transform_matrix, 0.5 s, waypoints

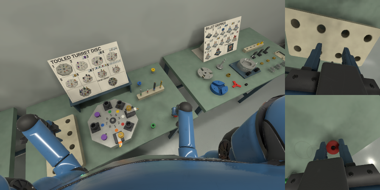R 414 -328 853, 25 -7 -97, -28 -96 0, 31. L 375 424 972, 0 0 -100, -97 -25 0, 52. Base. Head -11 58. Camera 97 -13 1718, 52 -10 -85, -20 -98 0
right matrix: 0.928 -0.277 0.251 0.414 -0.267 -0.961 -0.073 -0.328 0.261 0.001 -0.965 0.853; gripper: 0.031
left matrix: 0.254 -0.967 0.002 0.375 -0.967 -0.254 -0.002 0.424 0.003 -0.002 -1.000 0.972; gripper: 0.052
base: 0.000 0.000 0.000
head: -0.199 1.016

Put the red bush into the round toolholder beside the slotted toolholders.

right matrix: 0.928 -0.277 0.251 0.407 -0.267 -0.961 -0.073 -0.256 0.261 0.000 -0.965 0.914; gripper: 0.023
head: -0.197 1.016
